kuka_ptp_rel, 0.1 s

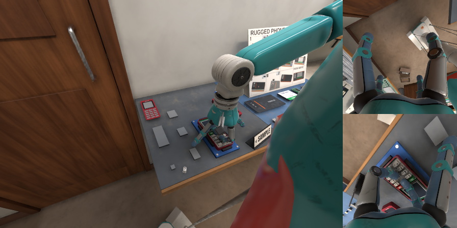R joints 12 71 -58 126 53 -73 81, 200 -347 827, -15 1 -99, 91 -40 -14, 9, tips 0 -11 111, 94 0 110, 0 11 112, -96 0 109. L joints 85 54 -58 99 -81 104 -25, 452 200 1199, 0 0 -100, 0 -100 0, 126, tips 0 73 123, 73 0 123, 0 -73 123, -73 0 123. Torso joints 564. Base. Head -45 43. Camera 135 -59 1163, 52 -52 -68, -71 -71 0

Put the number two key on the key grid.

R: PTP_REL {A1 1.00, A2 -0.91, A3 -0.68, A4 0.56, A5 -0.43, A6 -1.38, A7 -1.11}
R: GRIP(9.9)
